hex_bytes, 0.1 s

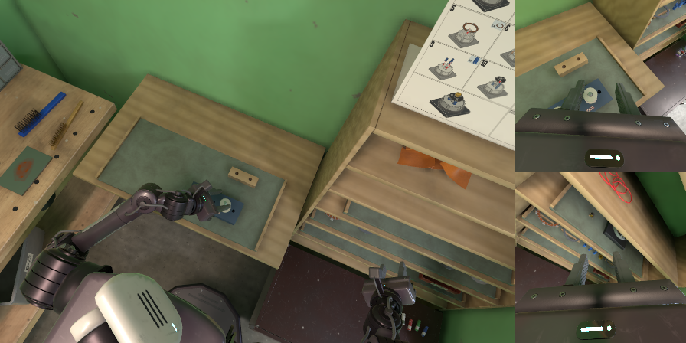R 432 882 130, 49 58 65, 74 -67 4, 40. L -30 1065 374, 63 70 35, 48 1 -87, 50. Base. Camera 1282, 7 91 41, 100 -8 0

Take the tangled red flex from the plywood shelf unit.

80E7FA7FA800800800A1E7FA7F67FB8008008008AE801808802
